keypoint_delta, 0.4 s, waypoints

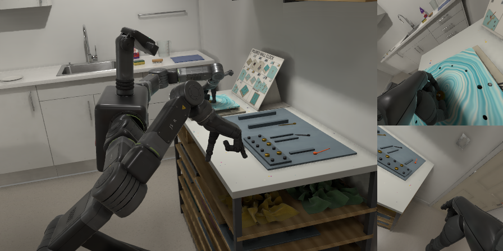R 78 459 940, 0 100 0, 100 0 9, 65, tips 15 -9 124, 15 99 126, 7 44 74, -10 40 66, -21 39 60. L 77 609 1931, 0 100 0, 51 0 -86, 15, tips 17 -26 107, 17 -68 108, 7 -44 73, -10 -41 64, -21 -39 59. Base. Camera 645, -3 36 93, 100 7 0

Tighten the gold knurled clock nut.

R500500500504500500495500500t500500500i500504499m500500499r500500499l500500500 L500500500497501504500501495t501496500i501504500m500500501r500501501l500500500 B500500500
